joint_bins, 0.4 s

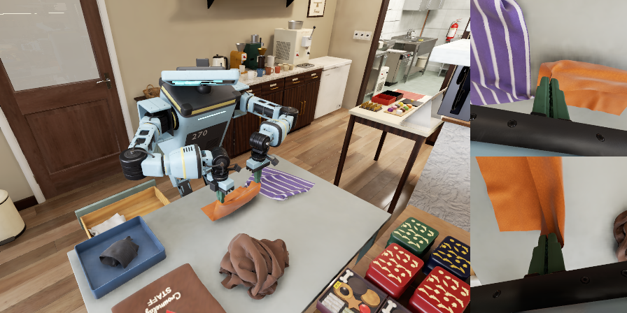R joints 110 45 -88 108 87 -90 -33, 478 -205 926, -1 1 -100, 99 11 -1, 2. L joints 109 17 -89 96 85 -90 79, 468 24 919, -1 0 -100, -1 -100 0, 2. Torso joints 426. Base. Camera 1153 -717 1649, -65 56 -51, 66 75 0

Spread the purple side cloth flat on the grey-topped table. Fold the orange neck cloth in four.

124 125 126 118 124 133 124 7 128 126 122 120 127 134 122 13 127 128 128 128
